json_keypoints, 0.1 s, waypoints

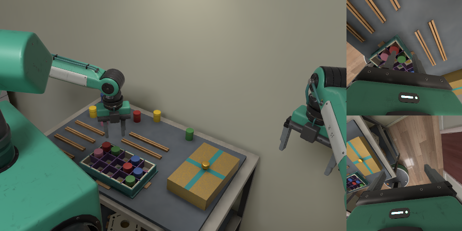R 646 -301 315, 0 0 -100, 0 -100 0, 110. L 512 301 106, -1 0 -100, 85 -53 0, 46. Base. Camera -39 -472 858, 61 55 -58, 70 -72 5
{"right": {"points": [646.6, -301.2, 435.0, 646.4, -236.3, 314.9, 646.4, -366.3, 315.1]}, "left": {"points": [512.4, 301.0, 226.1, 539.7, 283.1, 106.0, 483.6, 318.2, 106.2]}, "base": [0.0, 0.0, 0.000]}

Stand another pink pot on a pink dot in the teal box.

{"right": {"points": [646.6, -301.7, 435.2, 646.5, -236.8, 315.1, 646.5, -366.8, 315.2]}, "left": {"points": [540.2, 371.0, 227.4, 568.0, 354.1, 107.2, 511.8, 389.1, 107.5]}, "base": [0.2, -0.1, 0.000]}
